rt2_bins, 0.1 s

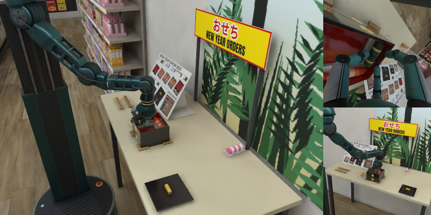R 300 400 99, -61 8 -79, -78 11 62, 45, tips 0 -31 153, 27 16 153, -26 15 153. Base. Camera 1354 -69 810, -76 42 -49, 49 87 -2

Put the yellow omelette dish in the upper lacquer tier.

0 129 128 135 128 128 128 170 128 128 128 128 128 128 128 128 128 128 128 128
